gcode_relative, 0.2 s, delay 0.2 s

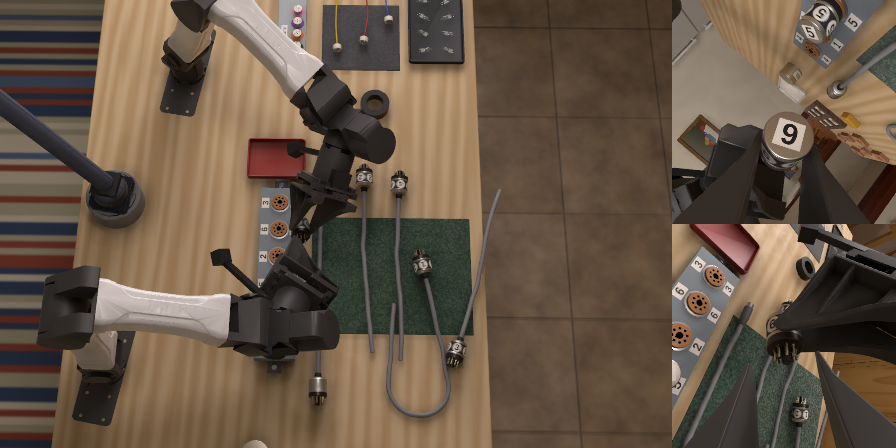R 353 -92 989, 13 84 -53, 41 44 80, 44. L 363 -37 962, -16 -88 -44, 86 10 -50, 30. Camera 523 -541 2390, -7 34 -94, 98 19 0

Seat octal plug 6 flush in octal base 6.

T2 G91 G1 X-0.9 Y0.7 Z-0.2 A0.2 B0.2 C-0.1 S20.3
